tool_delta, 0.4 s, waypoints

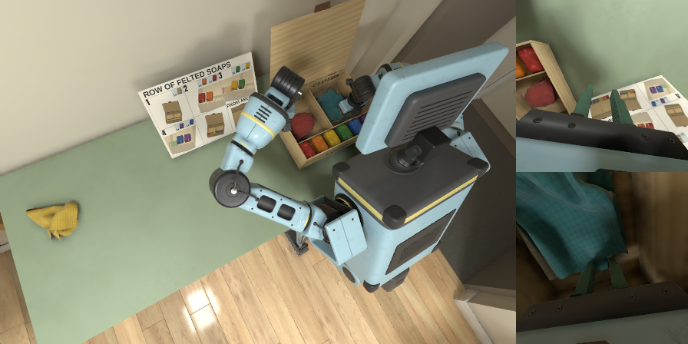R 497 1020 605, 6 100 1, 90 -6 43, 25. L 108 787 408, -14 98 -10, -99 -14 2, 32. Base. Camera 1868, 10 95 30, 99 -10 0

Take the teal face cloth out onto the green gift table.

R500500505500500500500 L500500500 B500500500
